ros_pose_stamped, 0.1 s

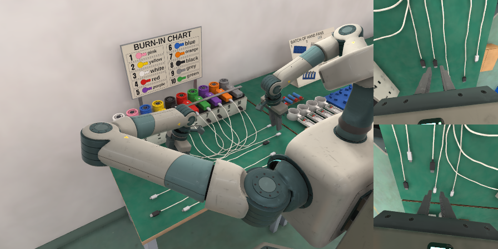R 483 -276 867, -2 -30 -95, 100 -6 0, 26. L 509 285 863, 1 30 -95, -100 5 0, 28. Base. Camera -161 535 1657, 70 -35 -62, -49 -87 -5
right_pose: {position: {x: 0.4830, y: -0.2764, z: 0.8666}, orientation: {x: 0.719, y: 0.678, z: -0.111, w: 0.103}}
right_gripper: {position: 0.0259}
left_pose: {position: {x: 0.5088, y: 0.2849, z: 0.8628}, orientation: {x: -0.683, y: 0.715, z: 0.105, w: 0.109}}
left_gripper: {position: 0.0279}
base: {forward: 0.0000, left: 0.0000, turn_left: 0.000}

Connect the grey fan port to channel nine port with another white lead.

right_pose: {position: {x: 0.4818, y: -0.2905, z: 0.8408}, orientation: {x: 0.735, y: 0.662, z: -0.112, w: 0.100}}
left_pose: {position: {x: 0.5088, y: 0.2922, z: 0.8512}, orientation: {x: -0.684, y: 0.713, z: 0.104, w: 0.111}}
base: {forward: -0.0001, left: 0.0000, turn_left: 0.000}
